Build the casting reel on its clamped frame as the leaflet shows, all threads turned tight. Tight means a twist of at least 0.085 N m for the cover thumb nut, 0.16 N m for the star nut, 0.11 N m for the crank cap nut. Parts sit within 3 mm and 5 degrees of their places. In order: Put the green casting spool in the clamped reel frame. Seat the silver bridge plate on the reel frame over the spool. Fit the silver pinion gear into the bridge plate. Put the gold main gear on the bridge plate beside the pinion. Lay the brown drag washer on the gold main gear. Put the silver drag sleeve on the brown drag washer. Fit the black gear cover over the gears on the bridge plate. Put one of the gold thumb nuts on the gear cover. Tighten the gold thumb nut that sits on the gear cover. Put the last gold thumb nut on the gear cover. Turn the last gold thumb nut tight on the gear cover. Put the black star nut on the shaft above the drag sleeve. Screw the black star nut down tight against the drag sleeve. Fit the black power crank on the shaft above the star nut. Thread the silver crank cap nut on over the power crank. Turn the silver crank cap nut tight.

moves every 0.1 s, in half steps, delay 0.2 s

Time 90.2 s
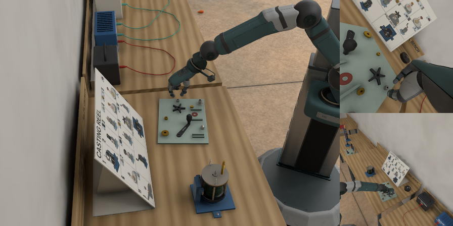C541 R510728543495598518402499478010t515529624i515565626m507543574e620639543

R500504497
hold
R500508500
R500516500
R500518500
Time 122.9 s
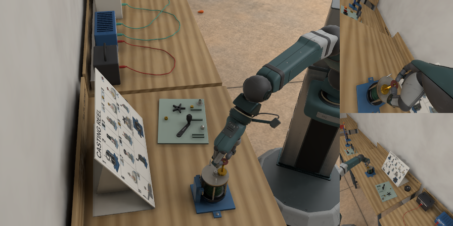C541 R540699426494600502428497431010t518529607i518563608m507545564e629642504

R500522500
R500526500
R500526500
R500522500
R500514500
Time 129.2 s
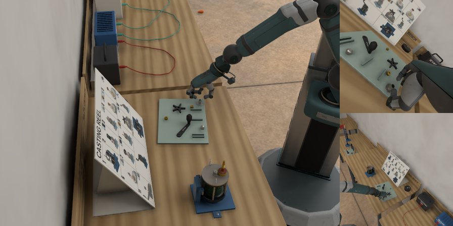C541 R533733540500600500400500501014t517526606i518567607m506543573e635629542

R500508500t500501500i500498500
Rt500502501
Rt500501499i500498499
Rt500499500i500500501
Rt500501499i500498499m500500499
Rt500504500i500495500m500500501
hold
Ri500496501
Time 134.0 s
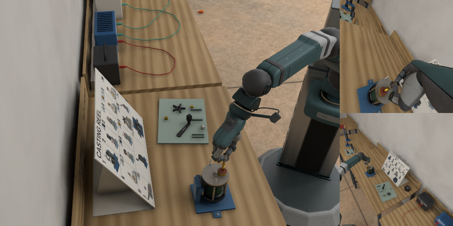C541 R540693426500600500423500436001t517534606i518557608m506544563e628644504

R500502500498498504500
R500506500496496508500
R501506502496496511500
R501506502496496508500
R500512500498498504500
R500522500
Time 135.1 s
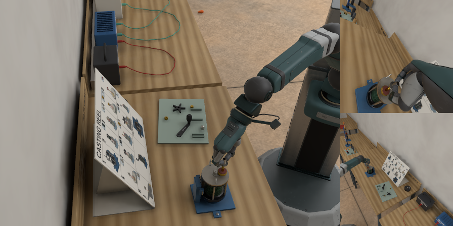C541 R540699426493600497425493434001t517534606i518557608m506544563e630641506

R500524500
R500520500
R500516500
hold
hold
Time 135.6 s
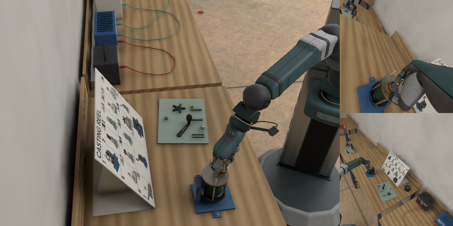C541 R540705426493600497425493434001t517534606i518557608m506544563e630642505

hold
hold
hold
Rt500502499i500497499
Rt500499500i500499500
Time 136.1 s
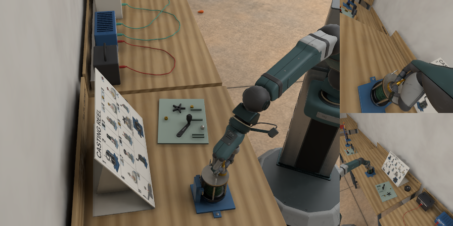C541 R540706426493600497425493434001t517534606i518557608m506544563e629642505

Rt500498500i500502500
Rt500495501i499504499
Rt500496500
Rt500498500i499504500m500500501
Rt500501500i500503500m500499505
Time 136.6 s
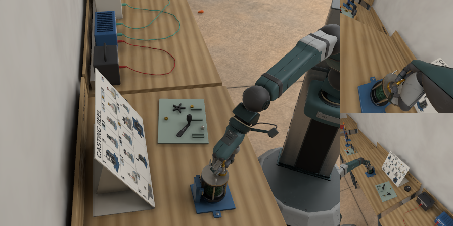C541 R540706426493600497425493434006t517531607i518560608m506544563e629642505

Rm500500506
R500490500m500500506
R500472500m500500506
R501456502
R500450500m500500503
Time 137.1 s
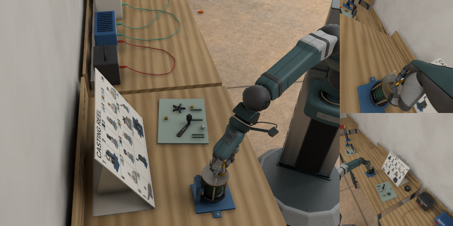C541 R540705426493600497425493434008t517531607i518563608m506544570e630642505

R500460500i500499500
R500482500m500500501
hold
hold
hold
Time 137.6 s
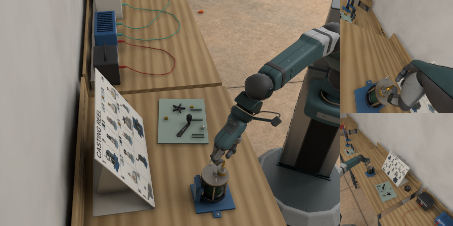C541 R540696426493600497425493434007t517531607i518562608m506544574e630641506

Rt501497504i499504506
Rt500486514i497517515
Rt501472517i497533516
Rt499464511i499536508
Rt499472504
Rt498484499i501511498
Rt498493499i500503499
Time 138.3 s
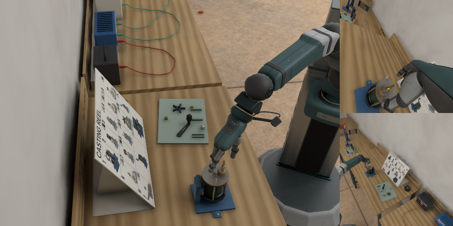C541 R540696426493600497425493434058t518499624i515600625m506544574e630641506

hold
hold
R500476500t500501501i500499501
R502450503t500502501
R514430512
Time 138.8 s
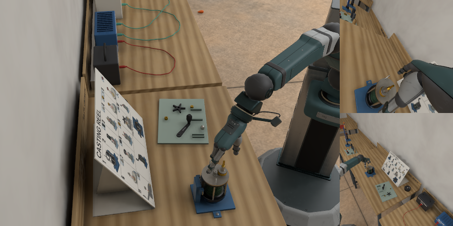C541 R540696426493600497425493434072t515488623i515605624m506544574e630641506

R528422524
R547428540500502497500
R562444554502502496500
R571462562504502495500
R573480565502502493500
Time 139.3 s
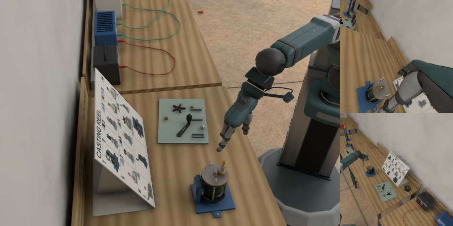C541 R547677432494600497424494435068t516490624i515602625m506544574e636635511

R574498567502502493500
R571514562504502495500
R553532548504502495500
R533544531
R515530514
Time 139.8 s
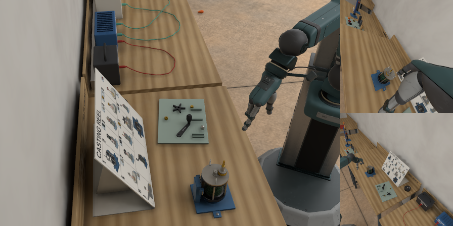C541 R567676449498600499423498436068t516490624i515602625m506544574e655623526

R505510504
hold
hold
B503500499
B510500496
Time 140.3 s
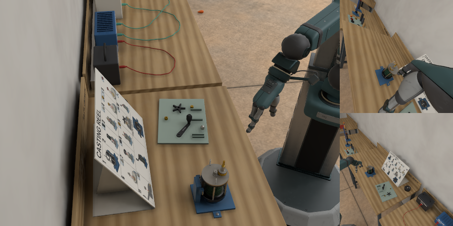C541 R570681452499600500423499436068t516490624i515602625m506544574e659622529

B522500492
B533500488
B543499485
B551499481
B558499480
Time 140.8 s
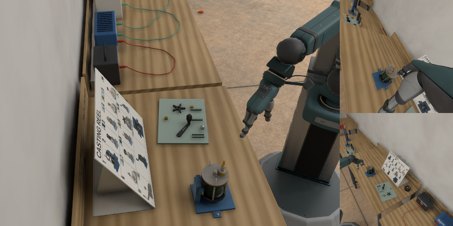C541 R565681446499600500422499438068t516490624i515602625m506544574e655622522

R499502498 B563499479
R498500501 B566499477
B566498476
B563498477
B560499480
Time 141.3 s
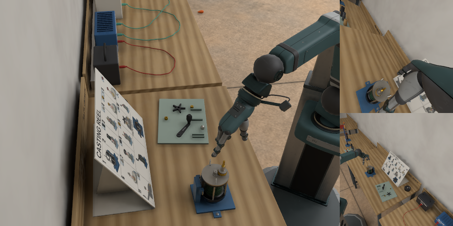C541 R540681425499600500416500445068t516490624i515602625m506544574e639622495

B554499483
R502500499 B546499483
B537499486
B527500491
B515500496
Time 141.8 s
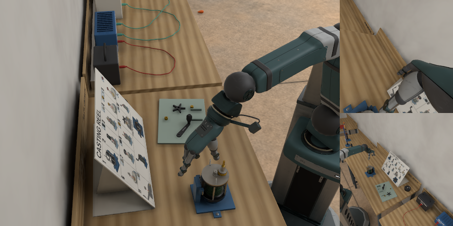C541 R519681409500600500413500452068t516490624i515602625m506544574e621622470

B505500497
B500500493
B499500485
B500500476
R498500501 B500500468
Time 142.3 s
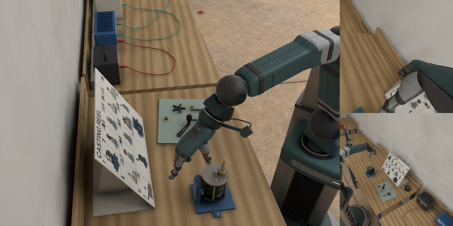C541 R514681407499600500411500453068t516490624i515602625m506544574e616622465

B500500461
B500500454
R498500501 B500500447
B500500440
B500500434
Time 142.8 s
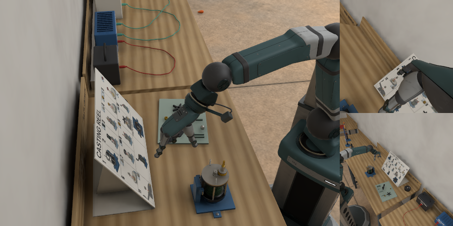C541 R504681426499600500406500467068t516490624i515602625m506544574e614622468

B500500430
R501500502 B500500426
B500500423
B500500420
B500500418
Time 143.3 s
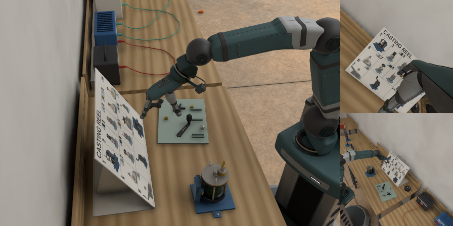C541 R493681465500600500400500492068t516490624i515602625m506544574e610622476

B500500417
B500500417
B500500418
B500500421
B500500424
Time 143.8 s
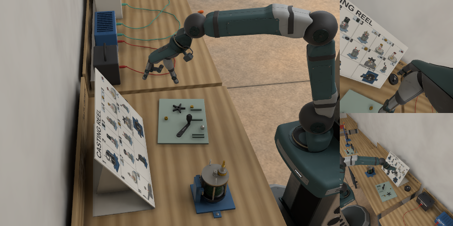C541 R494681512500600500403500523068t516490624i515602625m506544574e608622486

B500500427
B500500431
B500500436
B500500442
R500500500 B500500448
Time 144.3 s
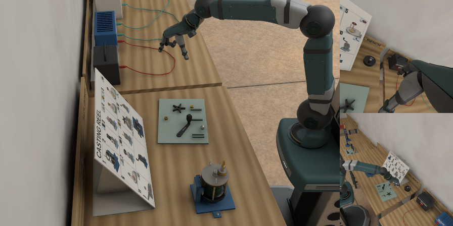C541 R506681551500600501413500549068t516490624i515602625m506544574e610622496

B500500455
B500500463
R500500500 B500500471
B500500479
R499500498 B500500487
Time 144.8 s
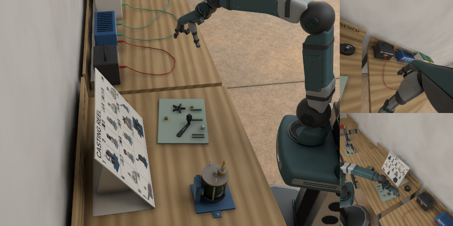C541 R519681574500600501423500563068t516490624i515602625m506544574e612622502

hold
hold
R500496500 B500500500
R499474498
R494452495504498502500
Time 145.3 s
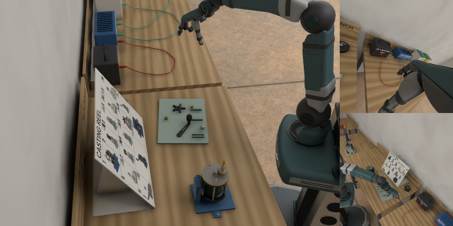C541 R522681578500600500425500566068t516490624i515602625m506544574e613622503

R477454482513490510500
R459470471520484517500
R448484464524480519500
R443492463524480519500
R437500459524480519500
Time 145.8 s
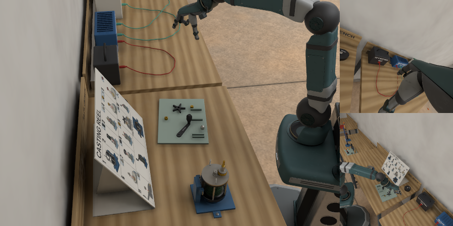C541 R516672574491599511420486558068t516490624i515602625m506544574e615621500

R432506456524478519500
R423514450523476518500
R415520446522476513500
R410524442519474509500
R407528442516476501500
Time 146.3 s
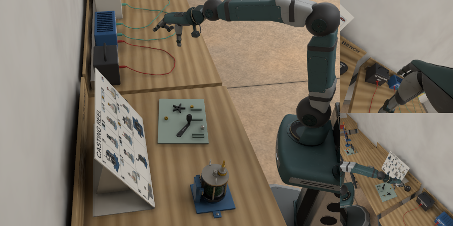C541 R497673563470591528415461535068t516490624i515602625m506544574e614621498

R407534445511476494500
R407542445508478487500
R408548446505478479500
R412552448504478475500
R417560452501480472500
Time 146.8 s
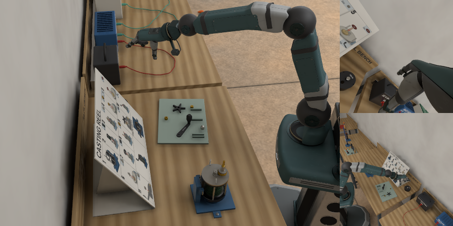C541 R472682549468589532407464510068t516490624i515602625m506544574e599625502

R422566456500482470500
R429578461500484470500
R439586465499486471500
R457590475499490478500
R472590483500494487500
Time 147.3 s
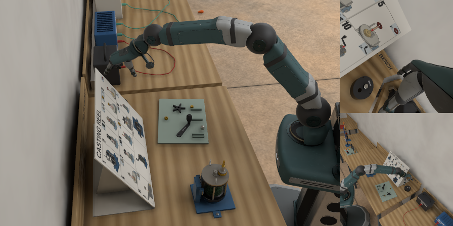C541 R453698539487595529401488494068t516490624i515602625m506544574e573641505

R487574492501496494500
R495554496
R500530497
hold
hold
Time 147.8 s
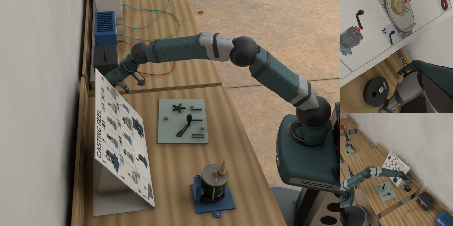C541 R447720535497596528401500488068t516490624i515602625m506544574e561654506

hold
hold
R503510500503496500500
R504520499506492501500
R504526499508490501500
R504528499508490501500
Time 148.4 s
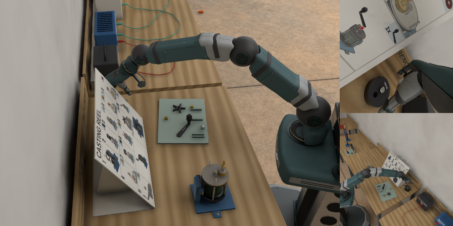C541 R447721535496596529401500487068t516490624i515602625m506544574e562653506

R506524501508492501500
R504520499507492502500
R503512500
R500506500
R500510500
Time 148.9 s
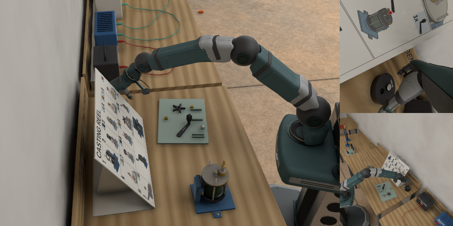C541 R448727535493593535402500480068t516490624i515602625m506544574e562652506

R500518500
R500524500
R500522500
R500512500
hold
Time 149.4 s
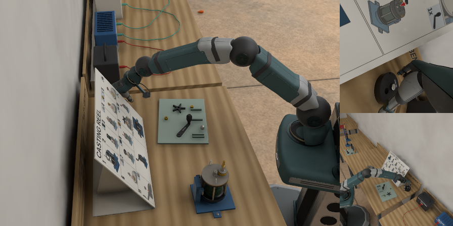C541 R448732535492593536402500479068t516490624i515602625m506544574e561654506

hold
Rt500506501i500495501
hold
Rt500506501i500497500
Ri500502499
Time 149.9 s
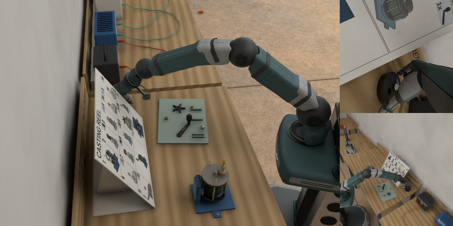C541 R448733535492593536402500479064t515492624i515598626m506544574e561654506

Rt500499500i500506498
Rt500502501i500501500m500500498
Rt500503501i500499500m500500497
R501500502496506498500t500505501m500500497
R501500502489512498500m500500497
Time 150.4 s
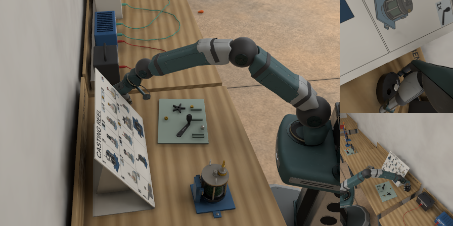C541 R448733535492593536402500479059t515495625i515595627m506544573e561654506

R500500503483518498500m500500497
R498498504480522497500i500498500m500500497
R498498504479524498500i500497501m500500497
R501498504480526500500m500500497
R501498504480528500500m500500497
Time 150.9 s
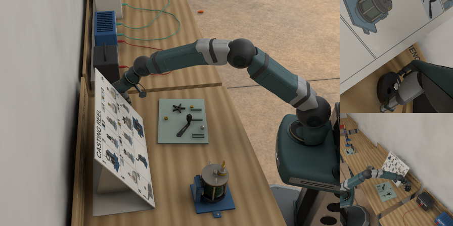C541 R448733535499597524400500494056t515498626i515594627m506544568e560656507

R501500504478528501500m500501498
R500500503481526501500
R500500503484522502500
R500500503487518502500
R501500502490514503500t500503500
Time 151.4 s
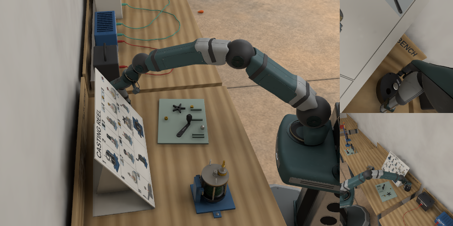C541 R448733536501600506402500519056t515498626i515594627m506545565e559657508

hold
hold
R500500500500500500500
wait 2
Rt500501500i500499500
Rt500499500i500501500
Rt500499500i500502500
hold
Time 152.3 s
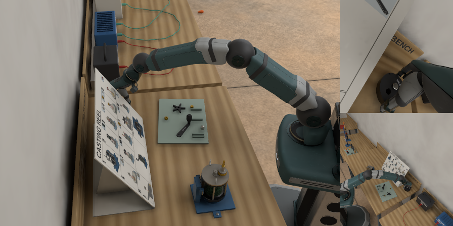C541 R448733536500600500404500527057t515497625i515594627m506545565e559657509

hold
Ri500499500
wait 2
Rt500502499i500501499m500499510
hold
Rt500503500i500500499
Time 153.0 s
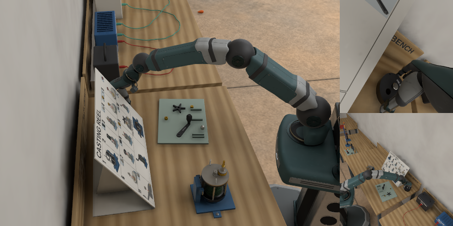C541 R448733536500600500404500527058t515497625i516594627m506545565e559657509

Rt500505500i500498499
Ri500497500
Rt500502500i500499500
Rt500505500i500494501m500500498
Rt500509501i500490502m500500497
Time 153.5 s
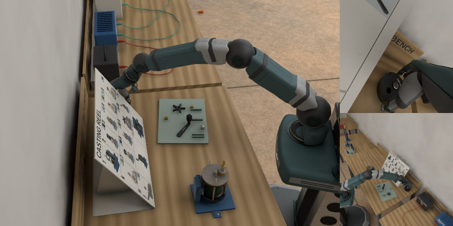C541 R448733536500600500404500527054t516500624i516595625m506544575e559657509

R500498500t500510501i500489501m500500497
R502482499t500512501i500488501m500500497
R503460498m500500497
R510434493m500500497
R516414485500498500500m500500497
R527404475500496500500
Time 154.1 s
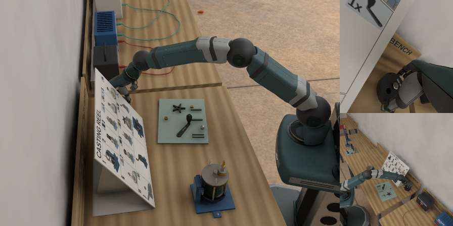C541 R449729535500600500404500527053t515501625i515593626m506544570e560656508

R535402467500496500500m500500497
R543404461500496500500
R546408458500496500500m500500497
R550410453499494498500
R550414450499494498500
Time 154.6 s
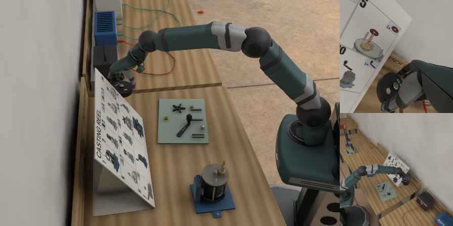C541 R456704528499600500403499524053t515501625i515593626m506544566e571642504

R553416451499494498500m500501498
R556420448499492498500
R558422444500492500500
R559424442500492500500
R562428439499490498500
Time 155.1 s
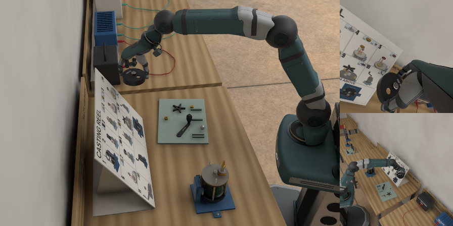C541 R471681515500600500402500519053t515501625i515593626m506545563e587630497

R562432439499490498500
R564436435499490498500
R566440431499488498500
R566446428499486498500
R568452424499484498500
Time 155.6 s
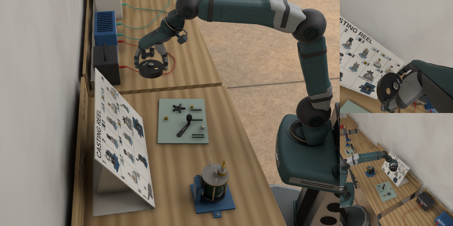C541 R488662499499600500400500510053t515501625i515593626m506545562e605623492

R569462419499482498500
R570472416499482498500
R569486412499480498500
R567498408499478498500
R561512405499476498500
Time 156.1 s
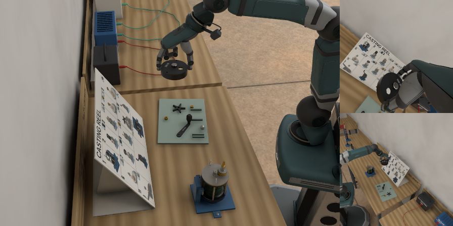C541 R506650479500600500400500495053t515501625i515593626m506545562e621620489

R557526403499474498500
R553540403500474500500
R549550404497474500500
R543558406497476500500
R539566409499476498500
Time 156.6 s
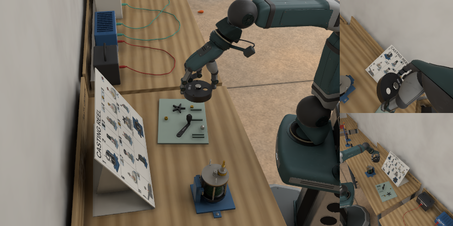C541 R523655456500600500404500473053t515501625i515593626m506545562e633619491

R536570411499478498500
R534574415499478498500
R530576420498480501500
R526574431498484501500
R518566454499490498500
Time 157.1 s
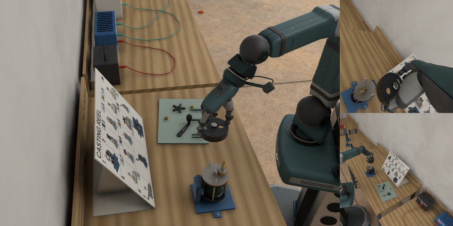C541 R533672433501600500412501453053t515501625i515593626m506545562e634620493

R509552476499494498500
R503528488
hold
R502502499
R502500499
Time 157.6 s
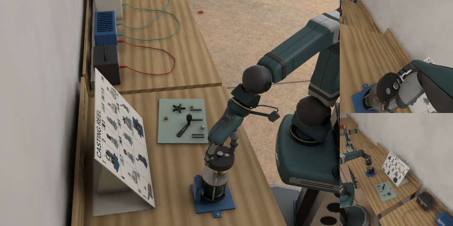C541 R537687423501600499416500445053t515501625i515593626m506545562e630619492

hold
hold
hold
R495508506501498502500
R491518512502498503500
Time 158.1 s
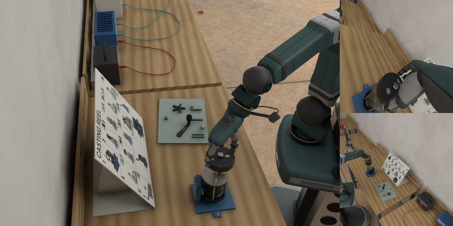C541 R537687423501600499416500445053t515501625i515593626m506545562e630619492

R492524509
R497528502
R500528500
R501526502
R501516502
